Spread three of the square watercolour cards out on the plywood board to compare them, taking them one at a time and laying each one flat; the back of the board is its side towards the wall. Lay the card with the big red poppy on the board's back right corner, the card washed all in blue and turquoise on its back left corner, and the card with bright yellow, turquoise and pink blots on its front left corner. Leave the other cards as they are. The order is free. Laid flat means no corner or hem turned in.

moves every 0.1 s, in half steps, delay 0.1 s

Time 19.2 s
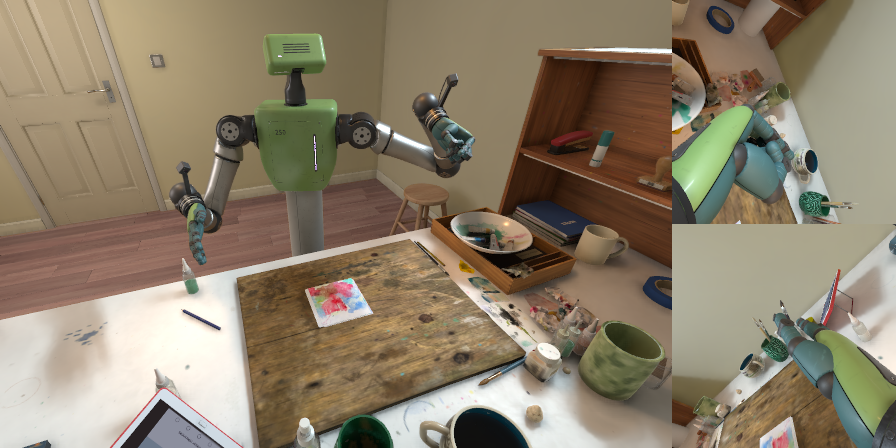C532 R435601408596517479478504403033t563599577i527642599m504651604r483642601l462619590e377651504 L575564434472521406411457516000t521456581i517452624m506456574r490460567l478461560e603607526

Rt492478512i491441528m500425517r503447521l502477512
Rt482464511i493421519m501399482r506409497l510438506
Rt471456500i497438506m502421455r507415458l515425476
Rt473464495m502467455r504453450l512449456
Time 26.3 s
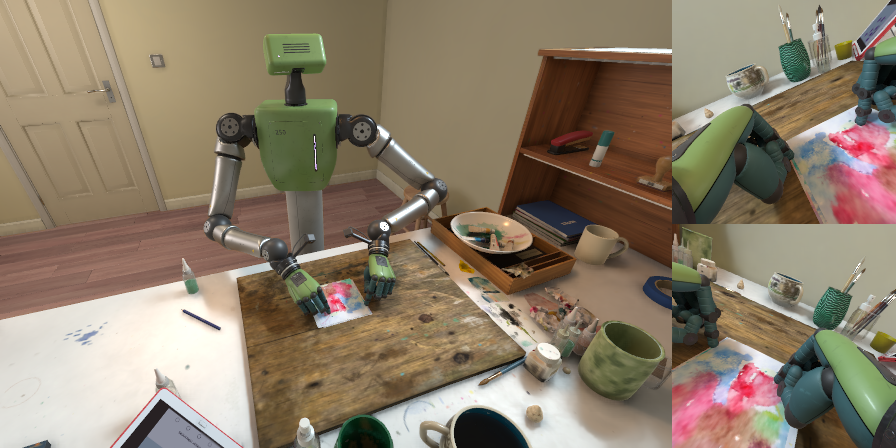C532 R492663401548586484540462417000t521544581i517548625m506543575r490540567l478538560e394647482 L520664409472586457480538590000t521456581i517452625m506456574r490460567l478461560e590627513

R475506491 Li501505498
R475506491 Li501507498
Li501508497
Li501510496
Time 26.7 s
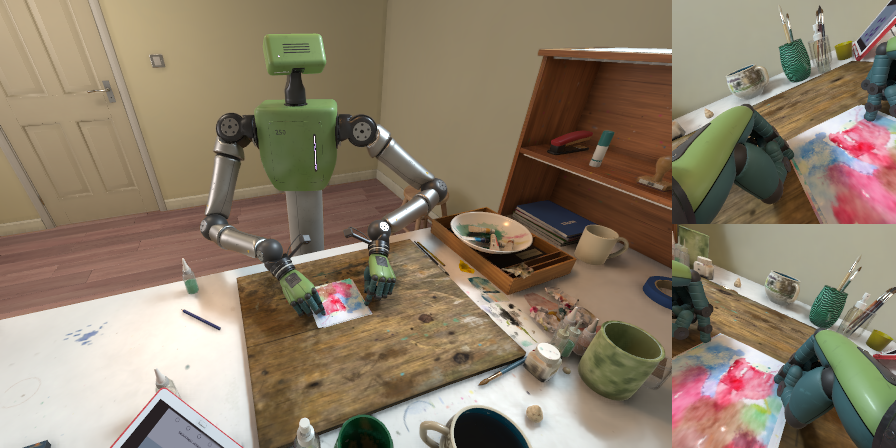C532 R489663400548586484540462417000t521544581i517548625m506543575r490540567l478538560e391646482 L521664409472586457480539590000t521456581i517452624m506456574r490460567l478461560e590627513

R496506499 Li501507497
L501512503i501508497
Li501508497
Li501507497
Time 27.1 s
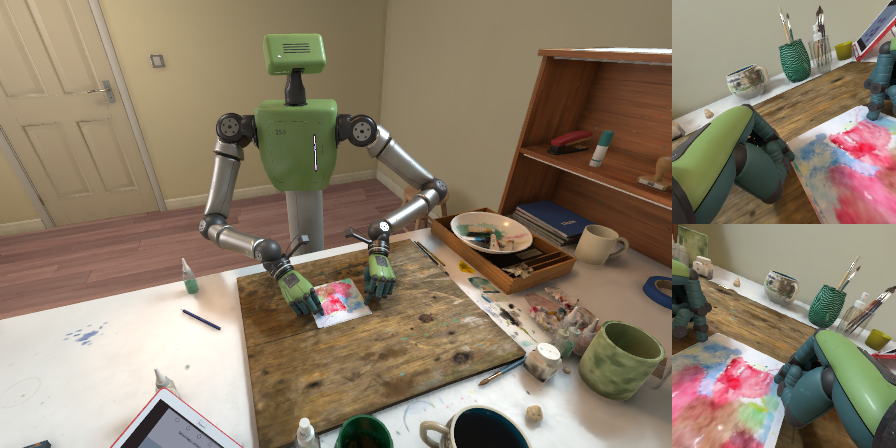C532 R488663399548586484540462417000t521544581i517548625m506543575r490540567l478538560e390646482 L520664409472586457479539590000t521456581i518455624m506456574r490460567l478461560e590627513

R498496499 L501508503
R504488499 L501504503i501507496
R523488502i500501500 Lt500499500i500503498
R539496505i500501500 Li500501499
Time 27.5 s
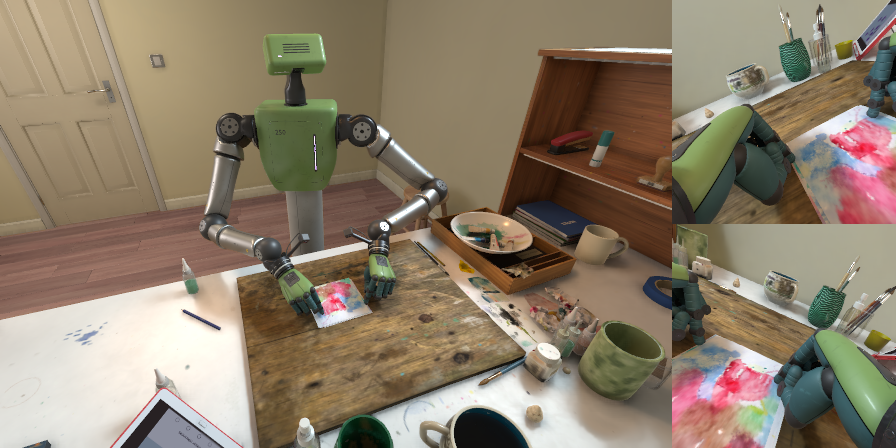C532 R489661399548586484540462417000t521544581i517548625m506543575r490540567l478538560e391645482 L521664409472586457479538590000t521457581i518458623m506456574r490460567l478461560e590626512

R528506506i500501500 Li500501499
R510514501 L499504502
R500516500i500502501 Li500501500
R500514500i500502501 Li500501499
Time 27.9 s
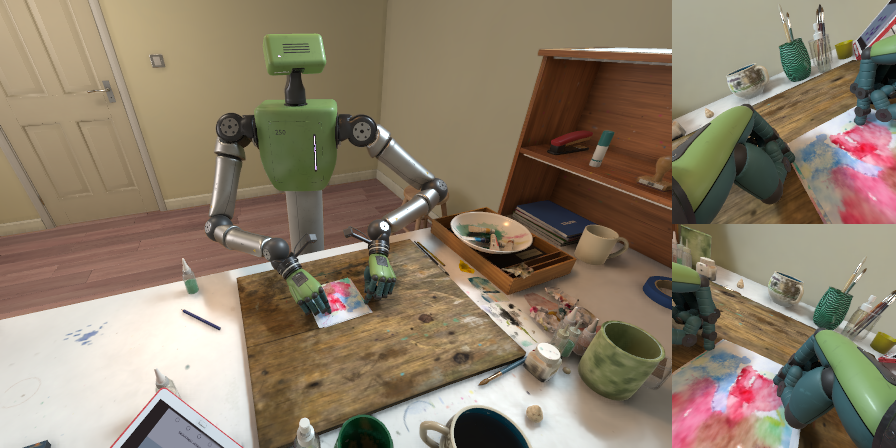C532 R494663400548586484540462417000t521544580i518545624m506543575r490540567l478538560e395646482 L521664409473586457479538590000t521456580i518457622m506456574r490460567l478461560e590626512

R496514501 Li500502499
R492512499i499503501
R488512498
R485512495 Li500503499
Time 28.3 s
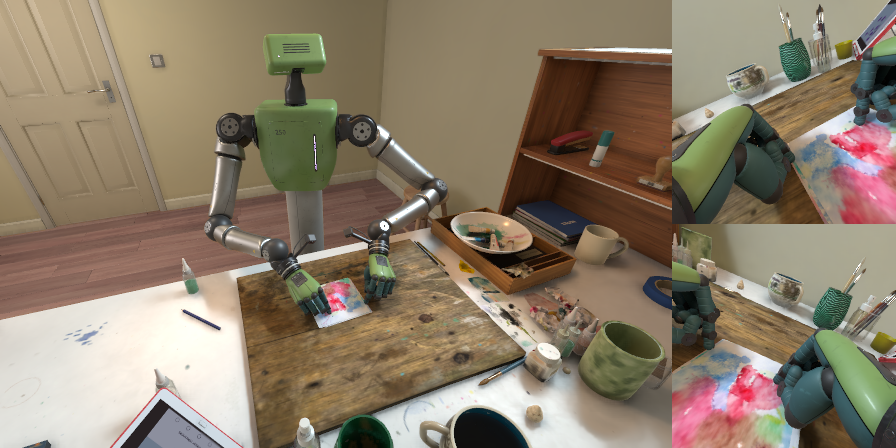C532 R493663400548586484540462417000t521544580i518547624m506543575r490540567l478538560e395647482 L521664410472586457479538590000t521456580i518457622m506456574r490460567l478461560e590626512

hold
Li501503498
Li501506497
Li501505498
hold
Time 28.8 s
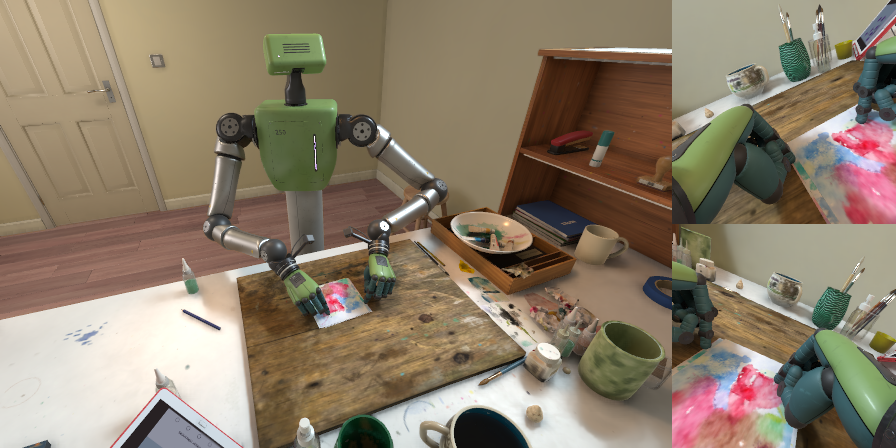C532 R492663400549586484540462417000t521544580i517548625m506543575r490540567l478538560e394646482 L520664410472586457479538590000t521456580i518459621m506456574r490460567l478461560e590626512

hold
R491512497 Li501504498
R487510495 L502506501i500503498
R481510493 Li499501499
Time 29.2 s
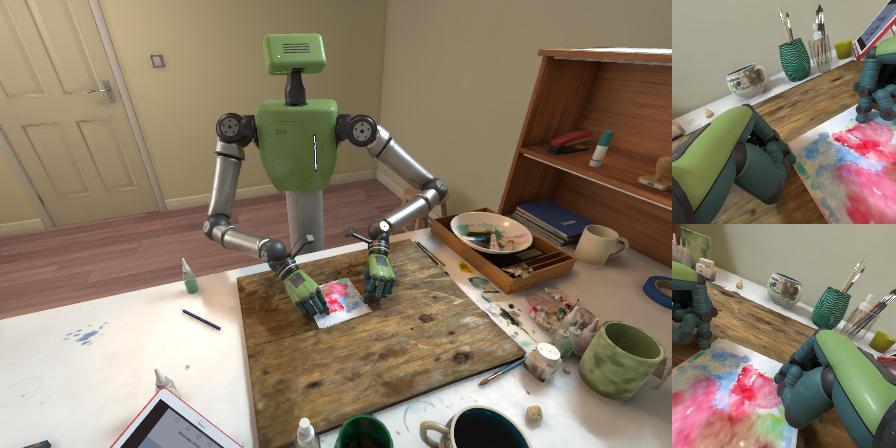C532 R492663400548586484540462417000t521544580i517549625m506543575r490540567l478538560e394646482 L520664410472586458479538590000t521456580i519460621m506456574r490460567l478461560e590626512

R479508493 Li499502499
R479508493i500499500 Li499498501
R482508496 Li499497501
R488508498i500498499
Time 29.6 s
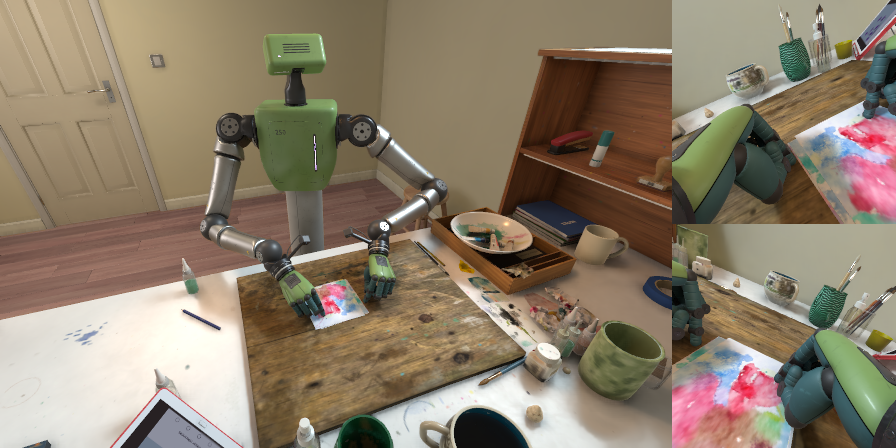C532 R488663399548586484540462417000t521544580i517550625m506543575r490540567l478538560e391646482 L520664410472586458479538590000t521456580i519461621m506456574r490460567l478461560e590626513

R494508498 Li499497501
Ri500497499 Li499497501
Ri500496499
L501502498
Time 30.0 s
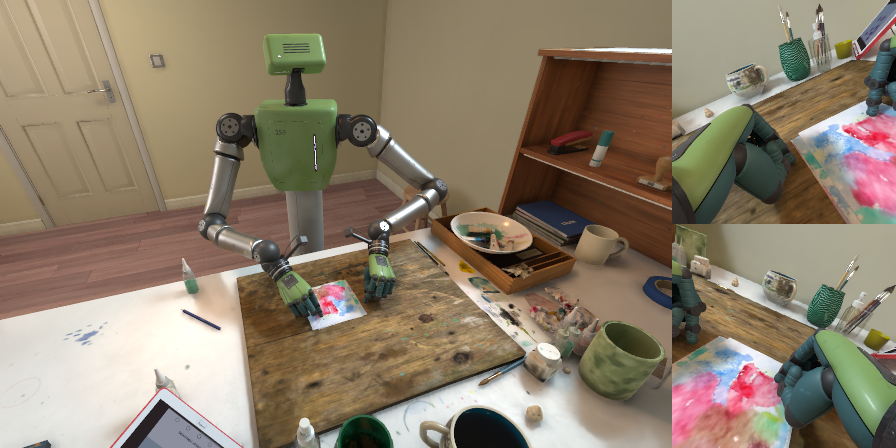C532 R487663398548586484540462417000t521544580i517549625m506543575r490540567l478538560e390645482 L520664410472586458479538590000t521456580i519460621m506456574r490460567l478461560e590626513

R500506500 L501494498i499498501
L496484499i499499501
L479484495i499497502e492504480
L463492491i499496502
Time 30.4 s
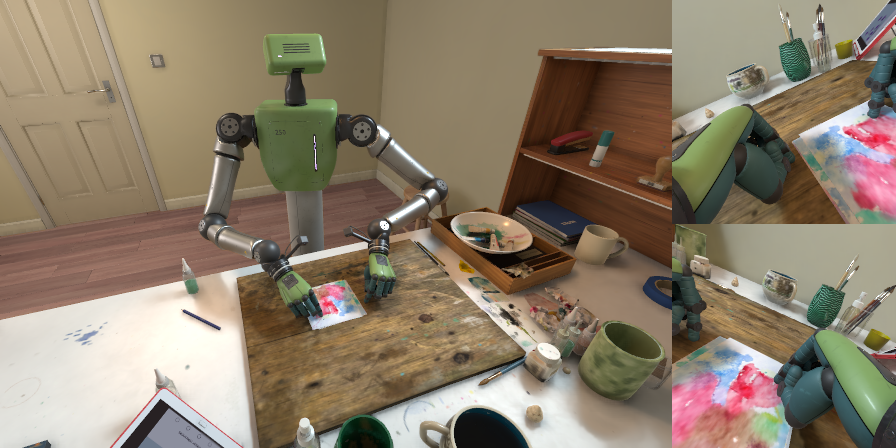C532 R487663398548586484540462417000t521544580i517548625m506543575r490540567l478538560e390645482 L520663410473586458480538590000t521456580i518457622m506456574r490460567l478461560e590626512

L469498491i499496502
R499504502
hold
hold
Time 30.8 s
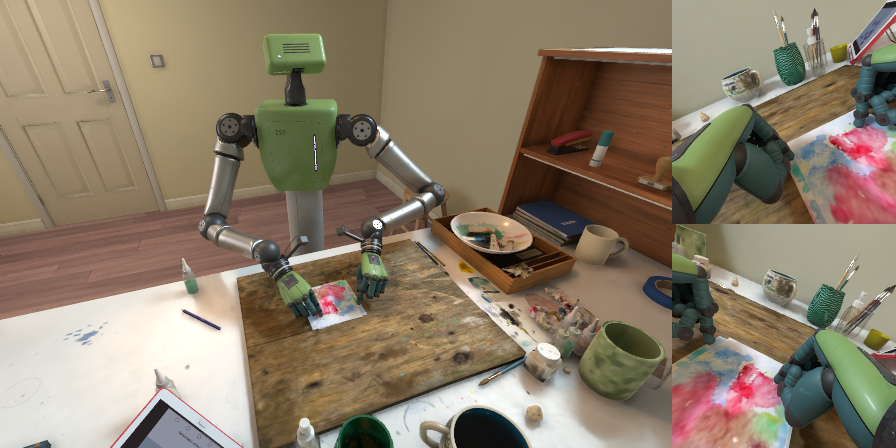C532 R487663398548586484540462417000t521544580i517548625m506543575r490540567l478538560e390645482 L515662408473586458479538590000t521456580i517453624m506456574r490460567l478461560e587629509

R500504500 L500508500i500499500
L500516500
L500518500
R500506500 L500514500
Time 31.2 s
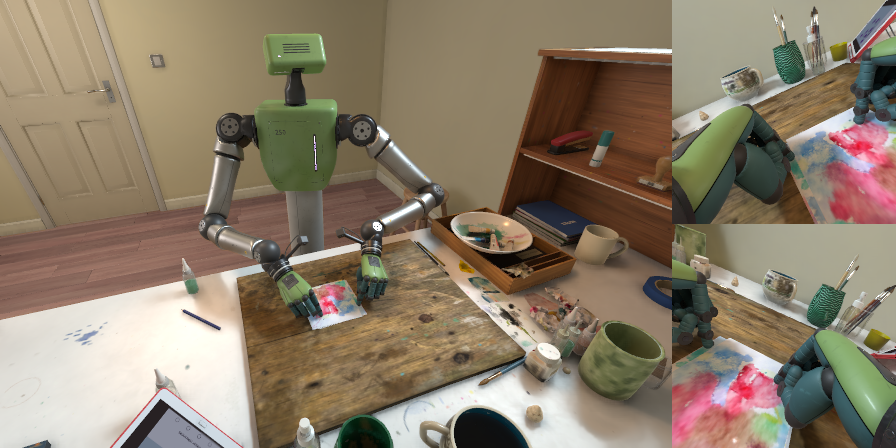C532 R487663398548586484540462417000t521544580i517547624m506543575r490540567l478538560e390645482 L515664408473586458480538590000t521456580i518454624m506456574r490460567l478461560e587629509

R498506499
R494506498
R489506496
R483506494 Li499497501
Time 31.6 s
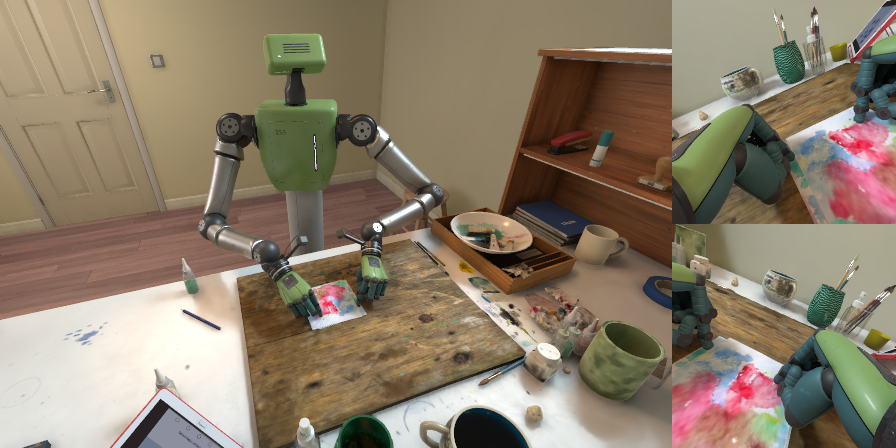C532 R487663398548586484540462417000t521544580i517547624m506543575r490540567l478538560e390645481 L515664408472586457480538590000t521456580i518454624m506456574r490460567l478461560e586630510

R481506493i500499500
R483506494 Li499497501
R487506495 Li499496501
hold
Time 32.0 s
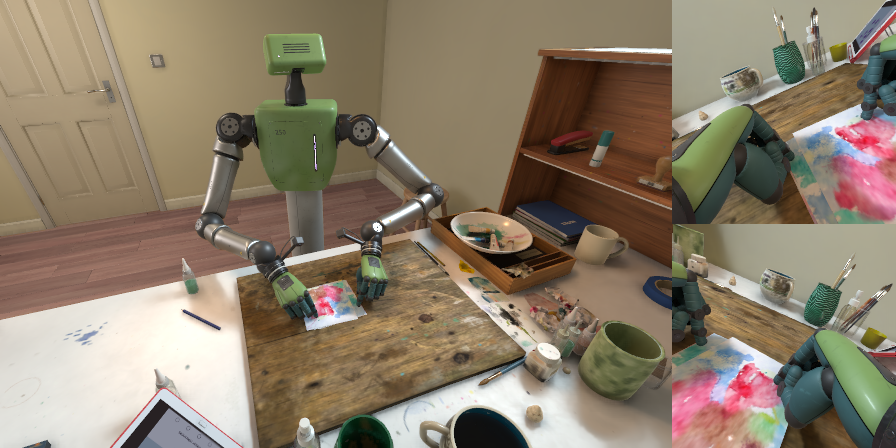C532 R484663397548586484540462417000t521544580i517546624m506543575r490540567l478538560e388644481 L515664408472586457480538590000t521456580i517453624m506456574r490460567l478461560e586630510

Ri499501500
Li499495501
L502508501
R498504499 L500498500
R500504500i499502501 L498486499i499494502
L489486496
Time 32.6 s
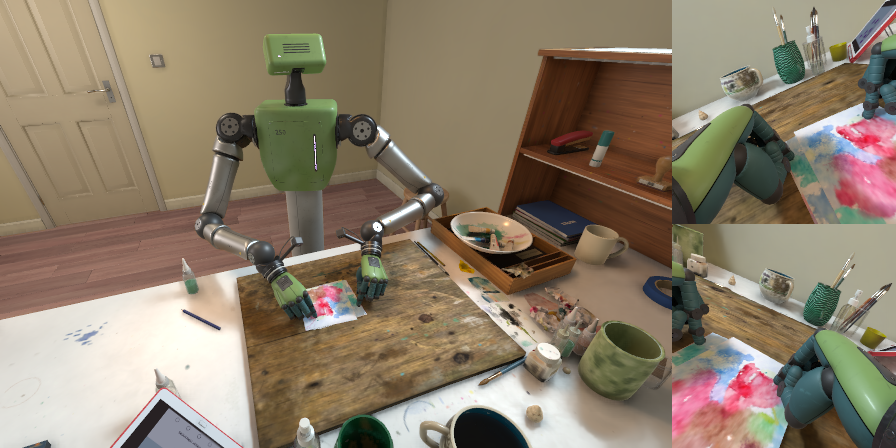C532 R484663397548586484540462417000t521544580i518546624m506543575r490540567l478538560e387644481 L515664409472586458480538590000t521456580i517453624m506456574r490460567l478461560e586630509

Ri499503501 L480494495i500498501
L484508497i500502499
L496516499i500504499
Ri499502501 L500516500
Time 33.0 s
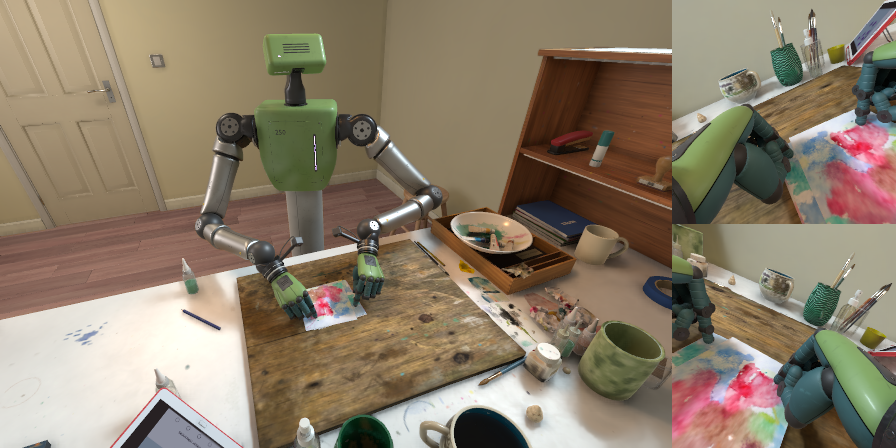C532 R484663397548586484540462417000t521544580i517547624m506543575r490540567l478538560e388644481 L512663408473586458480538590000t521456580i517450625m506456574r490460567l478461560e585631508

L500512500i500501500
R492504497499500504500
R483504494494500506500
R470506489491498507500
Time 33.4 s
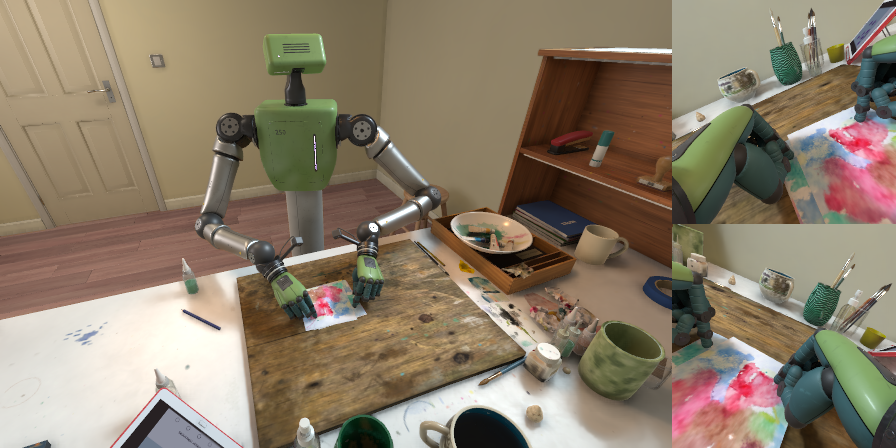C532 R483663397547587483541462417000t521544580i517547624m506543575r490540567l478538560e387644481 L512664408472586457480538590000t521456580i517452625m506456574r490460567l478461560e584632508

R465506484490498509500i499503501 Li500501500
R483504469490498509500
R510504455490498509500
R536504440490498511500i499501500
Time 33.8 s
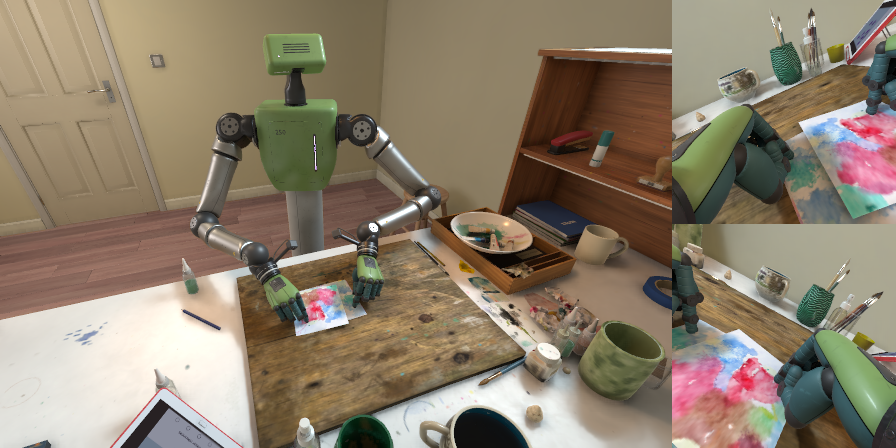C532 R478663393542588478544459420000t521544580i517549625m506543575r490540567l478538560e384642480 L512664408473586457480538590000t521456580i517452625m506456574r490460567l478461560e584632508

R549506432490498511500e561476447
R552506423488500511500i499501500e569468444
R548506417488500511500i499501500e570460444
R539508412488498511500i499500500e570452444
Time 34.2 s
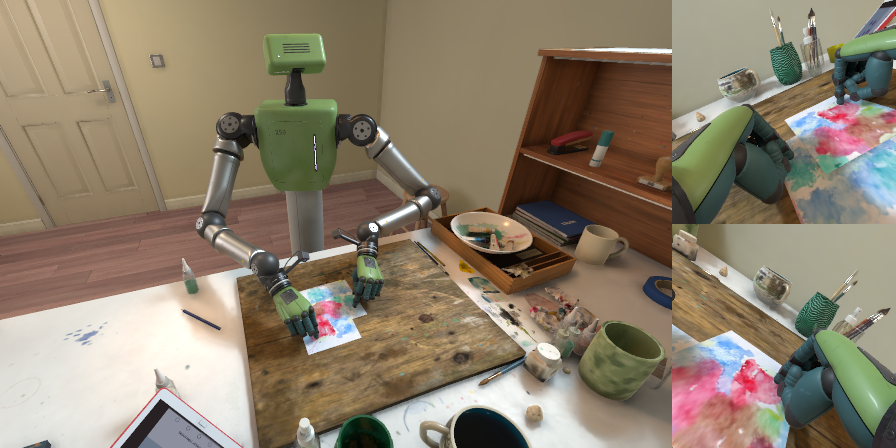C532 R487663378536589471548456424000t521544580i517548624m506543575r490540567l478538560e396637469 L512664408473586457479538590000t521456580i517452625m506456574r490460567l478461560e584632508

R530508409488498511500i500499500 Li500502499
R514510407490498511500
R500512411490498511500i499502501
R485512429490500509500i499504501 Li501503499
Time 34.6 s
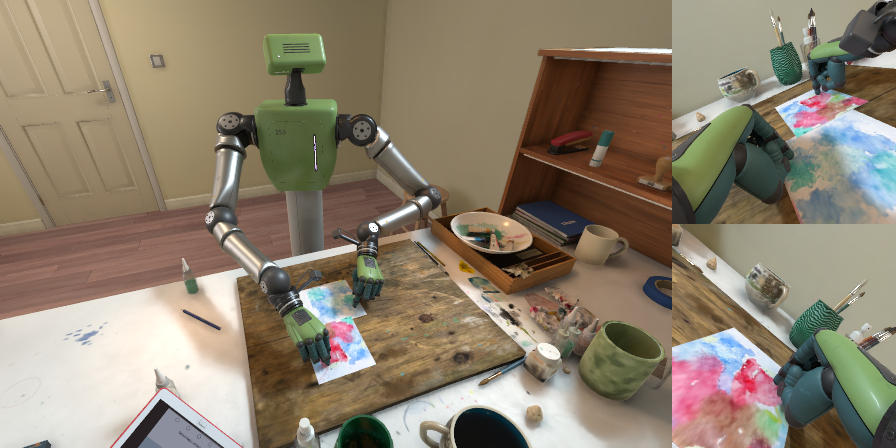C532 R494663359530588464553453430000t521544580i518546624m506543575r490540567l478538560e410624457 L512664408473586457479538590000t521456580i517451625m506456574r490460567l478461560e584632508

R477512450494502506500 Li501504499
R475512464496502505500i499503501
R475510464495500507500i499504501 Li500503499
R471510467495500507500i499504501 L500510500
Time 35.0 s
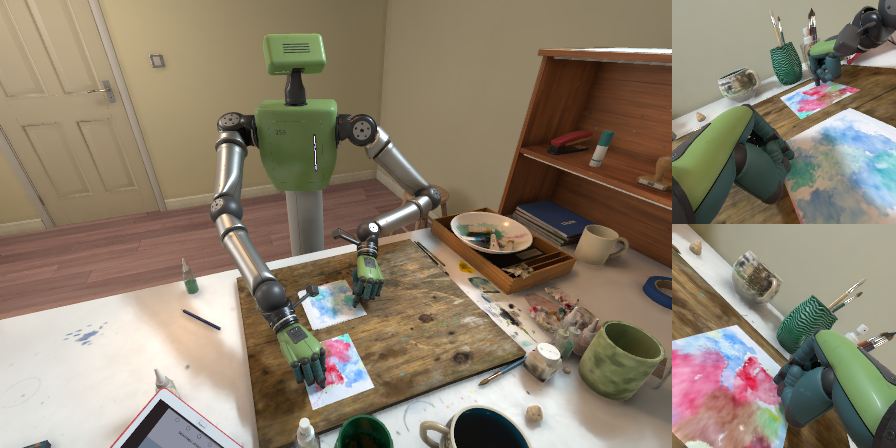C532 R490663347526587459555451432000t521544580i517547624m506543575r490540567l478538560e418613451 L512664408473586457479538590000t521456580i518452625m506456574r490460567l478461560e584632508

R459512466493500508500
R449512471490498509500
R447512481490498509500e486500497
R453510490490500509500e459508496
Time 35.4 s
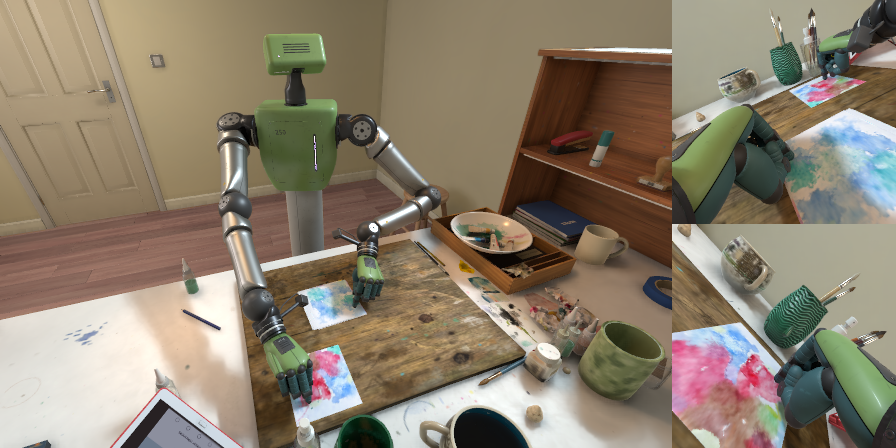C532 R482663340522586454559451436000t521544580i517549625m506543575r490540567l478538560e425610450 L512664408472586457479538590000t521456580i517453624m506456574r490460567l478461560e584632508

R461510495490500509500e456510497
R477510500494498506500i500499500
R487510502 Li500501500
hold
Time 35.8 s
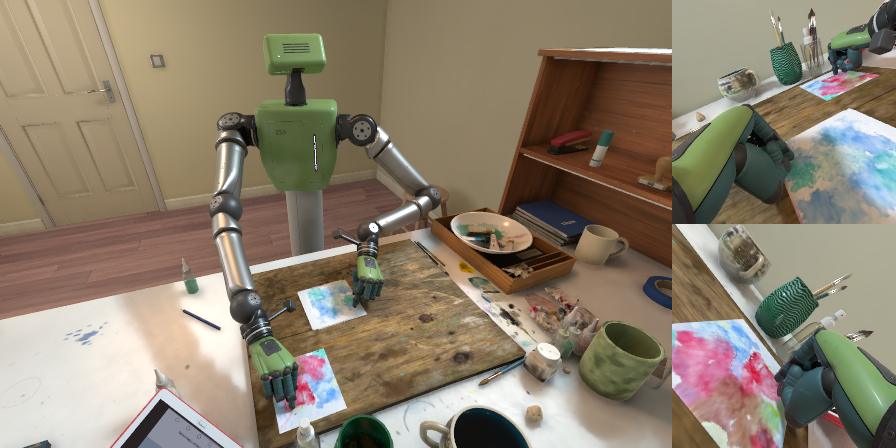C532 R475663338518584448562450440000t521544580i517551625m506543575r490540567l478538560e417611450 L512664408472586457479538590000t521456580i517453624m506456574r490460567l478461560e584632508

Ri500497499
Ri500496499
R497504501 L500506500
R500492500 L500494500
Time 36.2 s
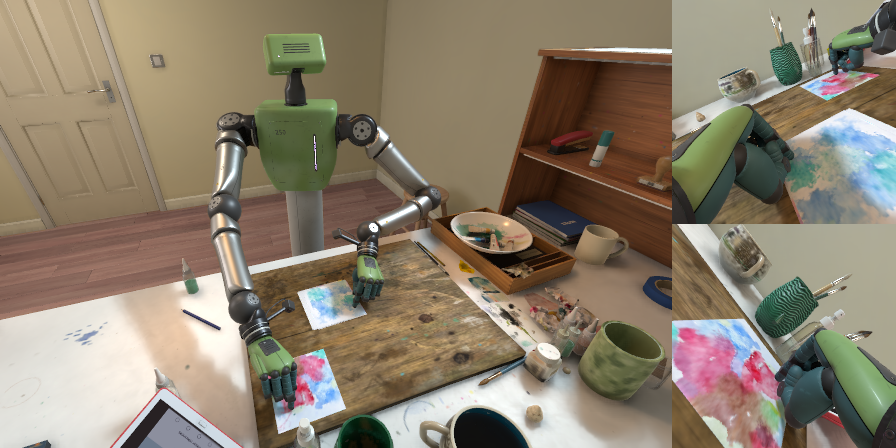C532 R474663338518584448562450440000t521544580i516552626m506543575r490540567l478538560e417611450 L512664408472586457479538590000t521456580i517452625m506456574r490460567l478461560e584632508

R502476501i501494498 L500482500
R504458501506500496500 L501480498e506488489
R504452506509500493500i500501500 L500486500500498500500i500499500
R510464514507500492500i500501501e468428476 L500492500
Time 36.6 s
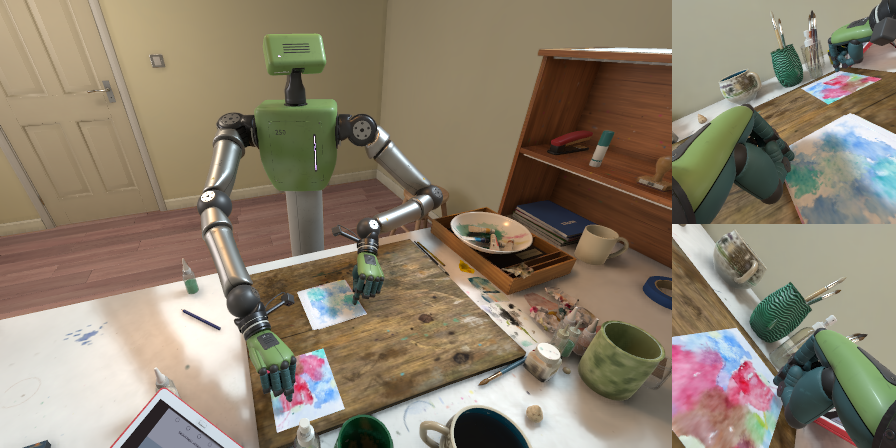C532 R475657338519585451561450438000t521544580i518545624m506543575r490540567l478538560e411606447 L512661408473586458479538590000t521456580i517454624m506456574r490460567l478461560e585631507

R507482524506500494500e476416477 L500494500
R503494527506498496500i500502501e490418481 L500496500
R498496525508500496500e501424485 L500496500
R495492521 L500496500
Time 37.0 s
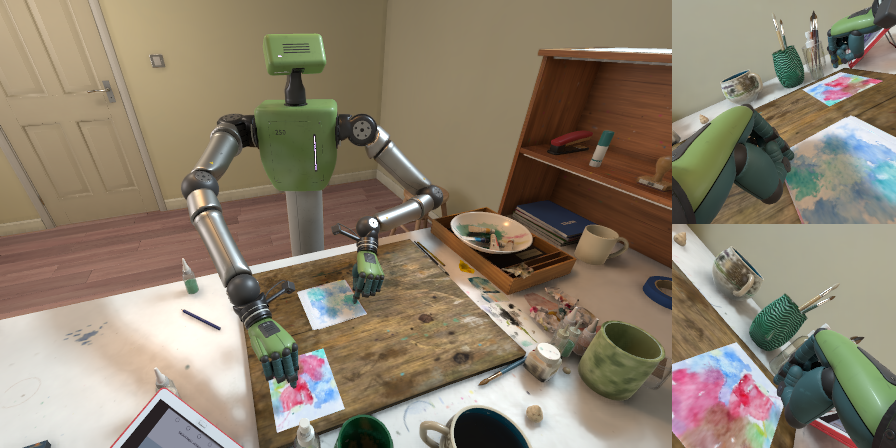C532 R476653343523586454559450437000t521544580i518547624m506543575r490540567l478538560e406590443 L512660408473586458479538590000t521456580i517452624m506456574r490460567l478461560e585630507

R496490522505502498500 L500496500
R502490541508500494500e486448497 L497494501500498500500
R505490570514500490500e468440499 L497492503
R505494589517500489500e456444504 L495492507500498500500
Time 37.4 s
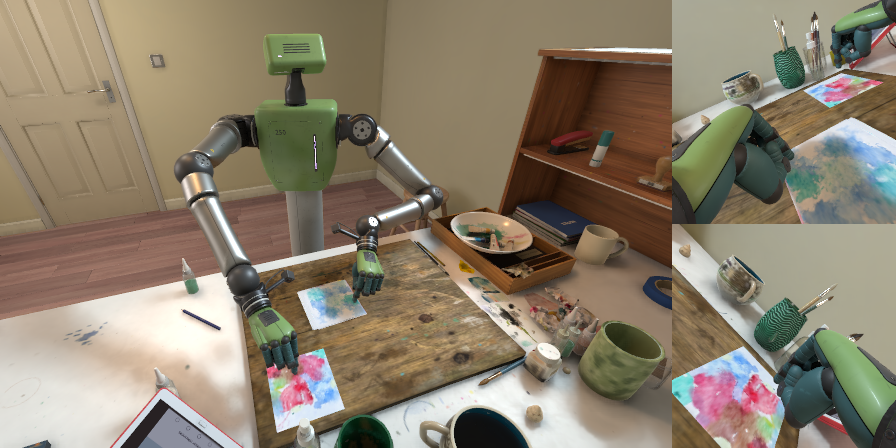C532 R476650350526587458557451434000t521544580i518548625m506543575r490540567l478538560e406577441 L512659408473586457478538590000t521456580i517452624m506456574r490460567l478461560e585630506

R506498598517500487500e456454506 L495494509
R509500596517500487500e462462506 L495496509500498500500
R509502596517500487500 L495498507500496500500
R510506593517500487500 L496500505
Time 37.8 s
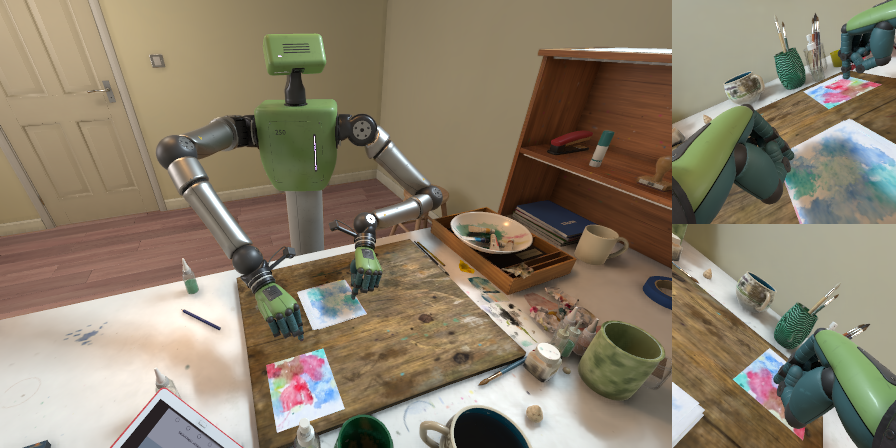C532 R477650371534589469552455427000t521544580i518548625m506543575r490540567l478538560e397566442 L511657410474586457477538590000t521456580i517452624m506456574r490460567l478461560e585631507

R509510590517500487500 L497502503
R509516584517500487500 L499504502
R505516570515500486500
R503520552515500488500
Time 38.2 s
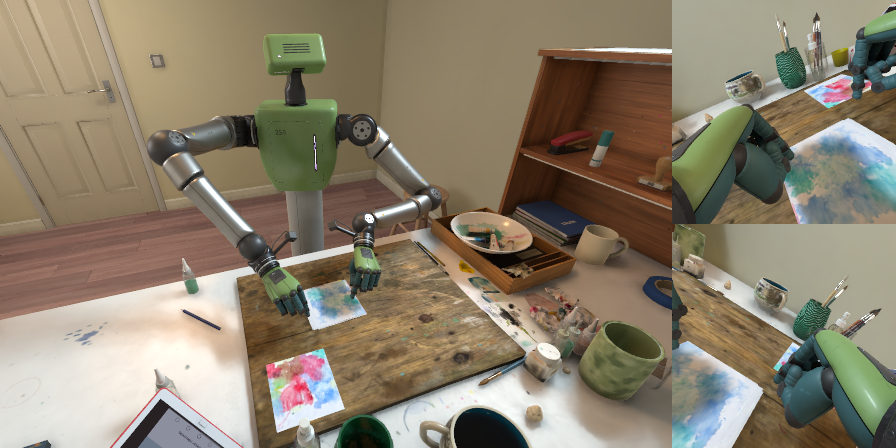C532 R479653390542588479547459422000t521544580i518548625m506543575r490540567l478538560e391563444 L510658410474586457476538589000t521456580i517452624m506456574r490460567l478461560e584632507

R502522530512500489500
R503516516509500493500 L500500500
hold
hold
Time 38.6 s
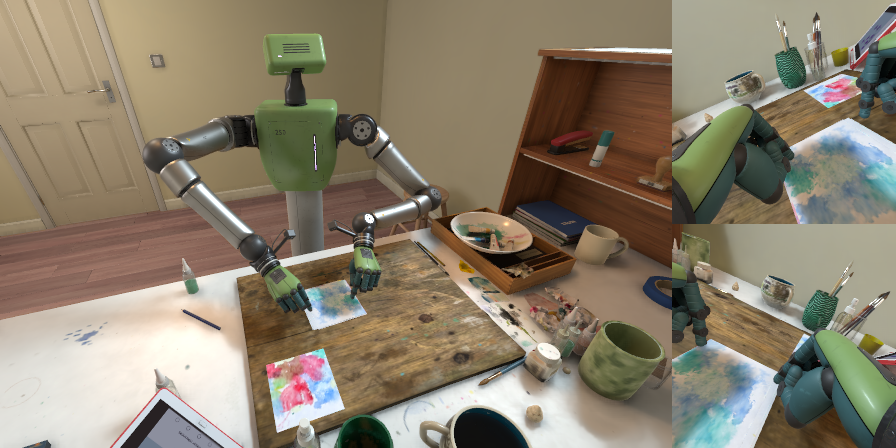C532 R479657397548587486544463418000t521544580i518548625m506543575r490540567l478538560e387568444 L510658410474586457476538589000t521456580i517452624m506456574r490460567l478461560e584632507

R500500500
hold
R500508500 L496504499
R500518500 L492514497
R501526498 L491522497500498500500
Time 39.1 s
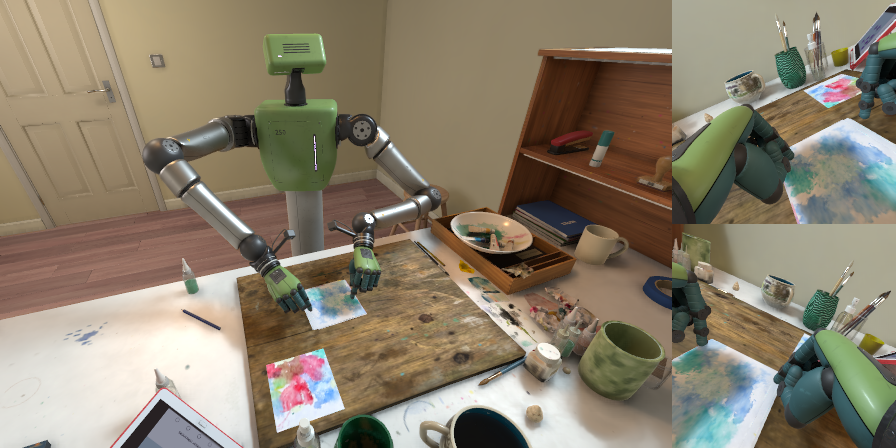C532 R479657397548587486544463418000t521544580i518548625m506543575r490540567l478538560e387568444 L510658410474586457476538589000t521456580i517452624m506456574r490460567l478461560e583632507

R500528500 L492526499
R502526501 L496526501
R500522500 L500520500
R500514500 L503512499
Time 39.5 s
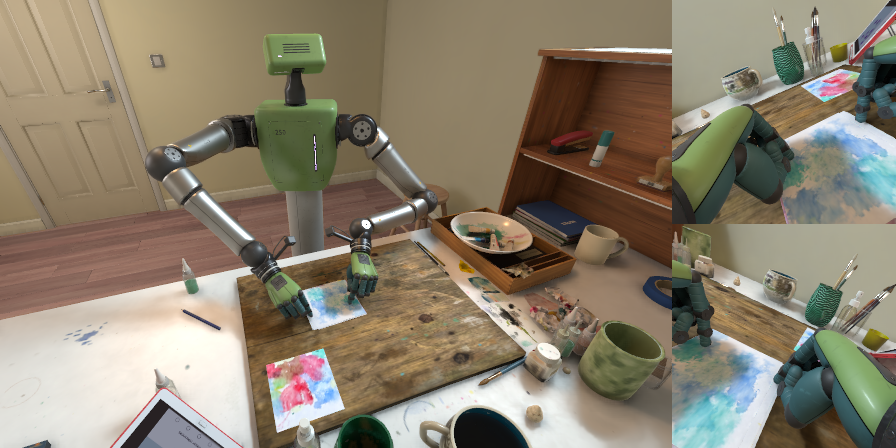C532 R480663397548587486544463419000t521544580i518548625m506543575r490540567l478538560e387574444 L508663410475586456475538589000t521456580i517452624m506456574r490460567l478461560e581635508

Ri499501500 L504508501
L509508503
L515508505
L517508506
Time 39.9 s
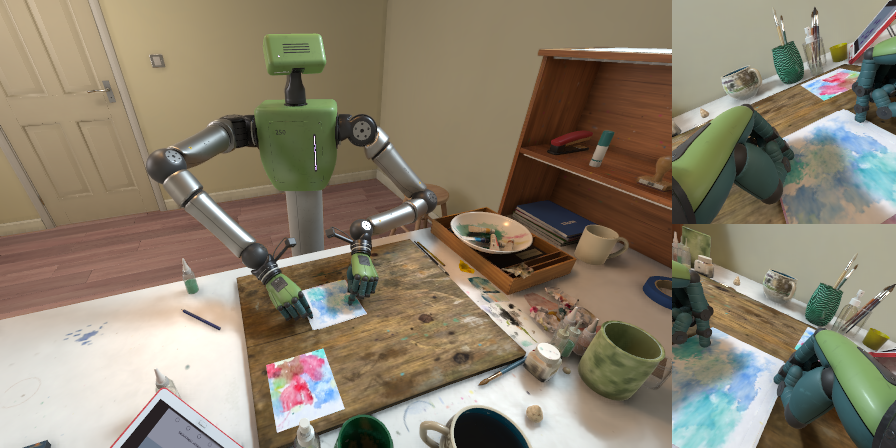C532 R480663397548586486544462419000t521544580i517548624m506543575r490540567l478538560e387575444 L509664410474586456475538589000t521456580i517452624m506456574r490460567l478461560e581635509

R497510501502500501500 L519508507i500501500
L518508504
Li500502499
hold
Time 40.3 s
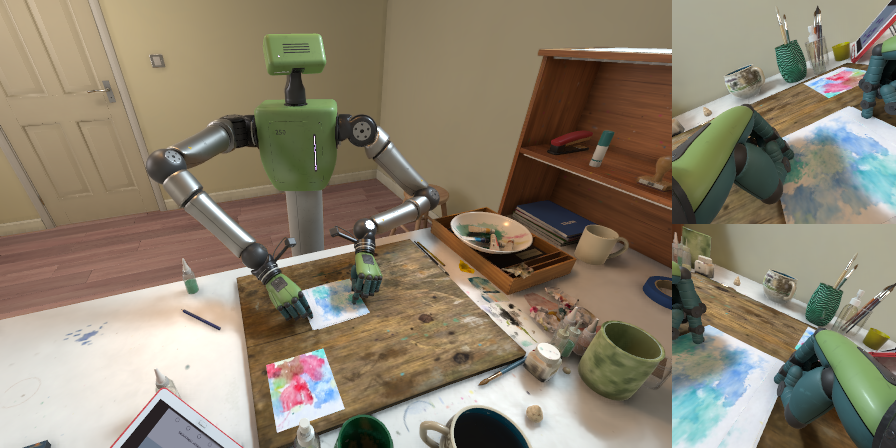C532 R480663397549586486544462419000t521544580i517548624m506543575r490540567l478538560e387575444 L512664411474586456475538589000t521456580i517452625m506456574r490460567l478461560e583633511

hold
R500498500 L502506501i500504499
R502486501i500499500 L500504500i501506498
R509486503
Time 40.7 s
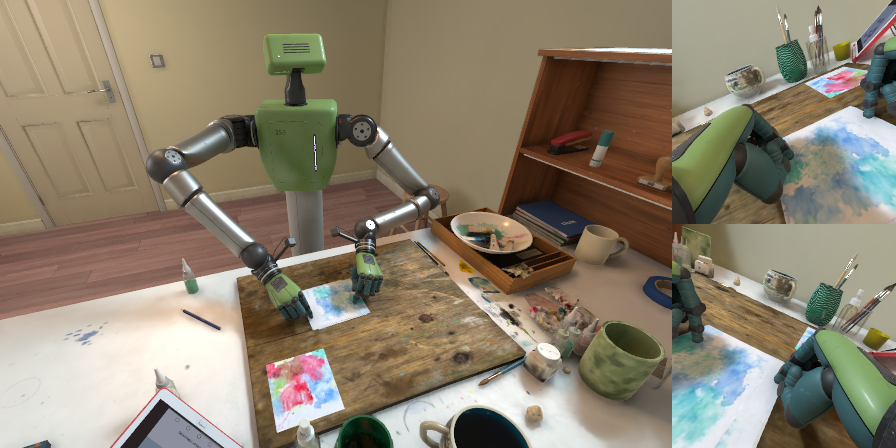C532 R480663397548586486544462418000t521544580i517548624m506543575r490540567l478538560e387574444 L512664411474586456475538589000t521456580i517452624m506456574r490460567l478461560e584633511

R514496507i500499500 Li500503498
R511508504 Li500502499
R504514499 Li501504498
R500514500 Li501506498
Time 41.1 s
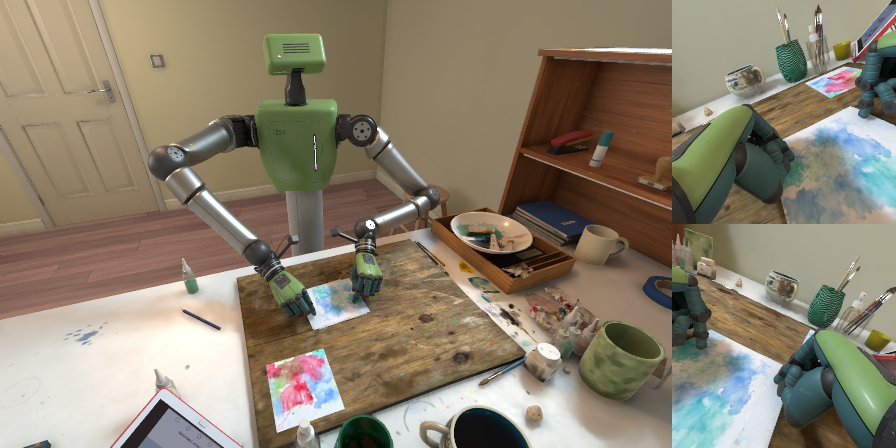C532 R482662398548587487544463418000t521544580i517547624m506543575r490540567l478538560e389573443 L512664411475586456475538589000t521456580i518455623m506456574r490460567l478461560e583633510

R500512500
Ri500501500 L508504503502500494500i501506498
L515504505503500491500i500503498e511486498
Ri500502501 L526506511501500490500e520480505
